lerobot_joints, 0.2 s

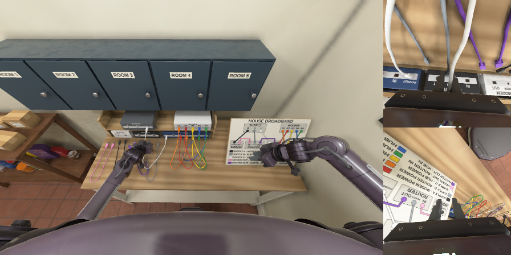R joints -22 64 11 118 -65 -14 57, 403 -309 184, 32 32 -89, -70 72 0, 25. L joints -6 26 -14 88 -3 -30 31, 558 284 48, 74 0 -67, 0 100 0, 11. Torso joints 785. Base. Head 0 52. Camera 128 -1 769, 61 0 -79, 0 -100 0
{"right_j1.pos": -22.0, "right_j2.pos": 63.9, "right_j3.pos": 11.1, "right_j4.pos": 117.6, "right_j5.pos": -64.9, "right_j6.pos": -13.9, "right_j7.pos": 56.6, "right_grip.pos": 23, "left_j1.pos": -5.7, "left_j2.pos": 25.9, "left_j3.pos": -14.1, "left_j4.pos": 87.9, "left_j5.pos": -3.4, "left_j6.pos": -30.1, "left_j7.pos": 30.7, "left_grip.pos": 10, "t1.pos": 784.6, "forward.pos": 0.0, "left.pos": 0.0, "turn_left.pos": 0.0, "pan.pos": -0.1, "tilt.pos": 52.0}

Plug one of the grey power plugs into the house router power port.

{"right_j1.pos": -21.9, "right_j2.pos": 63.9, "right_j3.pos": 10.9, "right_j4.pos": 117.5, "right_j5.pos": -64.8, "right_j6.pos": -13.9, "right_j7.pos": 56.6, "right_grip.pos": 23, "left_j1.pos": -5.3, "left_j2.pos": 27.5, "left_j3.pos": -11.7, "left_j4.pos": 87.7, "left_j5.pos": -7.2, "left_j6.pos": -29.3, "left_j7.pos": 32.2, "left_grip.pos": 0, "t1.pos": 784.6, "forward.pos": 0.1, "left.pos": 0.0, "turn_left.pos": 0.0, "pan.pos": 0.0, "tilt.pos": 52.0}
